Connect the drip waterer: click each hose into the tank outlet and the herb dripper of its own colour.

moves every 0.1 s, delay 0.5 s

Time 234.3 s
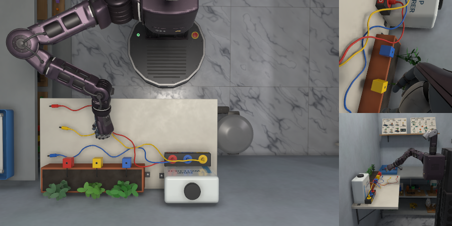C592 R433759223439565456560502420019t512518604i513561605m505537563r492534555l482533550e393710297

R461519468501511496500
R463520468501510496500e511498473
R464520468501510496500
R467524471501511496500
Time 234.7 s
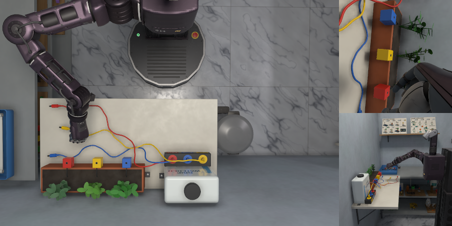C592 R410762219437571467546500411019t512518604i513561605m505537563r492534555l482533550e389715306

R473527476501510496500
R485525485501507497500
R496519494501505498500
R503510500
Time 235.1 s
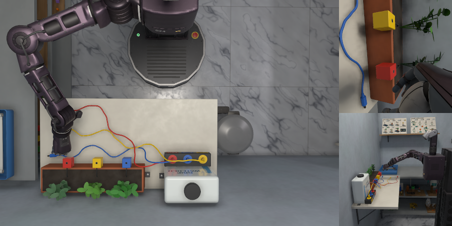C592 R393770207438575479532500405019t512518604i513561605m505537563r492534555l482533550e392715298

hold
hold
hold
hold
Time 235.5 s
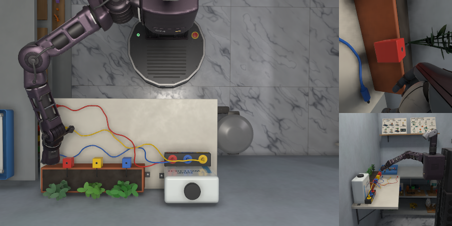C592 R381781197440579489519500402019t512518604i513561605m505537563r492534555l482533550e398718286

hold
hold
R502499500
hold
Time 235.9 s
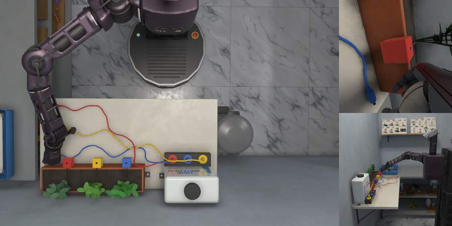C592 R381784197441580491516500401019t512518604i513561605m505537563r492534555l482533550e399719285

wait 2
R500505500
R499512500
R498518499
R497521499
R497519500
R497515500499500500500
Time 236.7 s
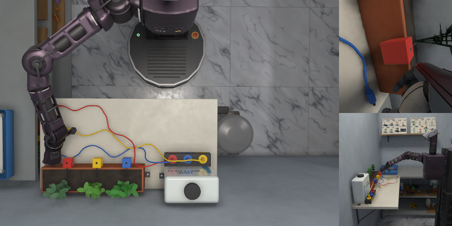C592 R381784197441580490516500401019t512518604i513561605m505537563r492534555l482533550e399719284

R498510501
R499506501
R500503501
hold
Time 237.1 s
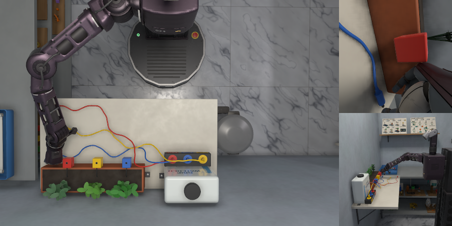C592 R380791196441580491516501401019t512518604i513561605m505537563r492534555l482533550e401723282

hold
hold
Rt500505500i500496500
hold
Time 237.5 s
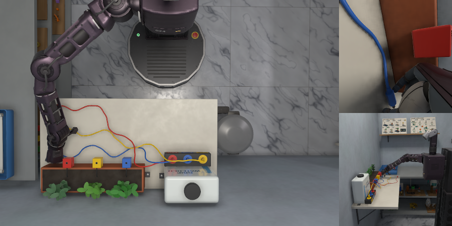C592 R379796196441580490516500401019t512518604i513561605m505537563r492534555l482533550e402726281

Rt500505500i500496500
Rt500504500i500496500
Rt500504500i500496500
Ri500496500
Rt500503500i500496500
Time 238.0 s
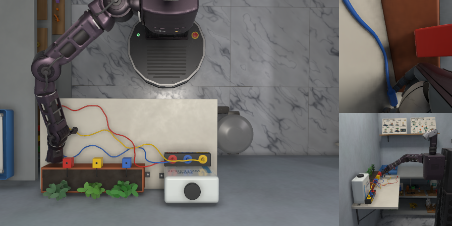C592 R379797196441580490516500401016t513520604i513559605m505537563r492534555l482533550e402727281

Rt500504500i500496500
Ri500495500
Rt500502499i500497499
Rt501507497i502492497m500500498r500500499l500500499
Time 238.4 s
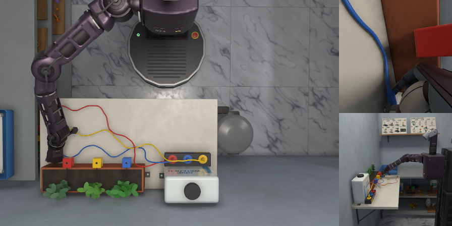C592 R379797196441580490516500401008t513525604i513554605m505537563r492534555l482533550e402727281

Rt501513496i502487495m500500497r500500497l500500498
Rt501515495i502487495
Rm500500497l501500498
Ri502487495r500500498l501500498
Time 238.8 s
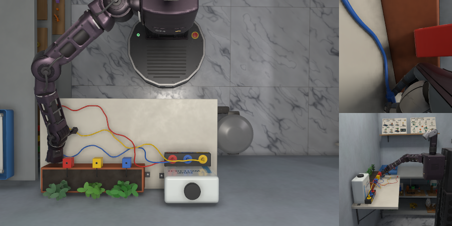C592 R379796196441580490516500401005t513527605i513552606m505537563r492534555l482533550e402727281

Rm500500497r500500498
Rr500500498l500500498
R501498502t502516494i503484494m500500497r500500498l500500498
R501494506499502497500t503520492i504481492r500500498
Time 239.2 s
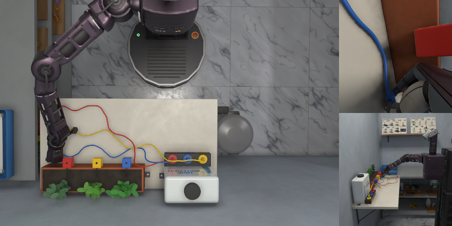C592 R379797196441580490516500401004t513528604i513550605m506537560r492534553l482533548e402727281

R501489513498503494500m500500498r500500498l500501498e489490512
R500483520496505491500t503520492i504480491m500500498r499501498
R501477524495506488500m500500498
R503471523495507486500
R506468519495507485500
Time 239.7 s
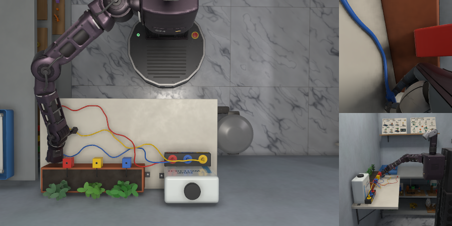C592 R379796197442581490515499401003t513528604i513550605m506537556r492534550l483533545e402726282

R509465514495508484500
R511463511494508484500
R514464508494508484500
R516468506495508484500
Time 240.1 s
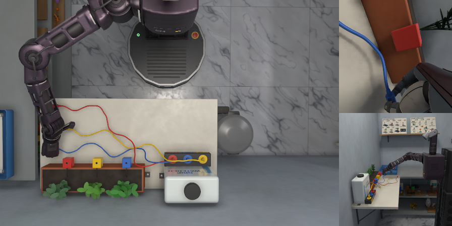C592 R379789204452587489508492401003t513529604i513550605m506537554r491534548l482534544e396722290

R521473503495508485500
R525478501494508485500
R529483499494508485500
R532487498495507484500
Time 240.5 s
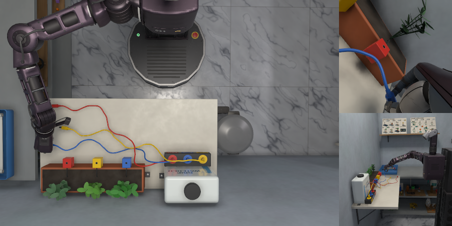C592 R384775210472595486494483402003t513529604i513550605m506537553r491534548l482534543e390718302

R536491496495507484500
R538493495494508484500
R538494494494508485500e503497492
R538494494494508485500e504497489
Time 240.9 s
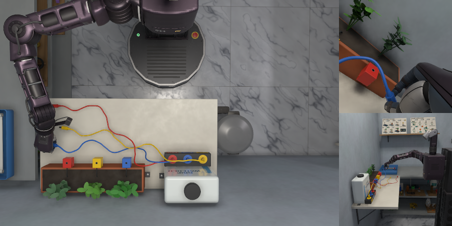C592 R393764210492598480478478405003t513529604i513550605m506537553r491534548l482534543e389717307

R539494495494507484500e504499489
R539494495494507484500
R539495495494508484500
R538495494494508484500
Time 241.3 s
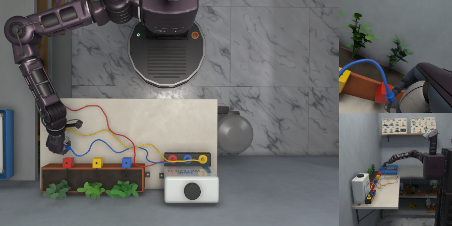C592 R408760208511595472462478410003t513529604i513550605m506537553r491534548l482534543e389717306

R538496492495508484500
R537497490495508484500
R537498488494508485500
R536499487494508485500e514506476
